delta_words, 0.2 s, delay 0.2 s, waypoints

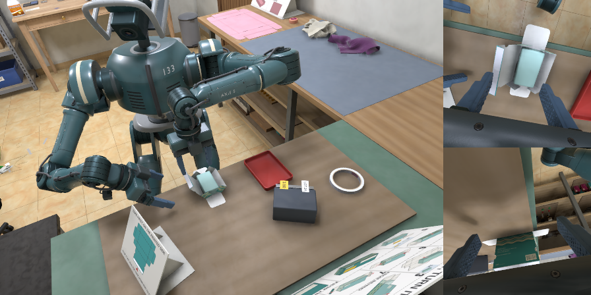R -232 647 558, 61 74 27, -41 0 91, 110. L -127 580 585, 0 100 -1, 91 0 40, 68. Base. Camera 693, -6 66 75, 100 9 0

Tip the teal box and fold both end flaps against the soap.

R down 1 away 1 tipaway 0 L left 10 down 10 near 10 tipaway 0 B500500500
